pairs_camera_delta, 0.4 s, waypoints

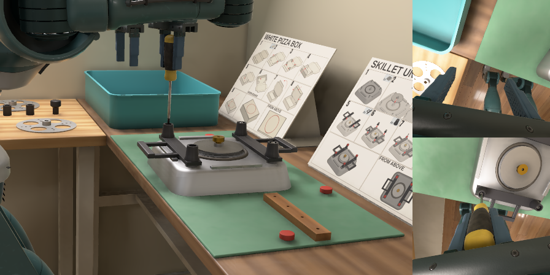R -79 -166 1411, -6 97 26, 72 22 -66, 29. L -206 -203 1639, -4 97 25, 49 24 -84, 80. Base. Camera 1241, 6 -97 -25

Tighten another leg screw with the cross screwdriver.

R: position x=+0 y=+5 z=+2 rotation rx=-1.0 ry=+15.1 rz=+3.7 grip=-29 | L: position x=+0 y=+0 z=+0 | base forward=+0 left=+0 turn_left=+0.0
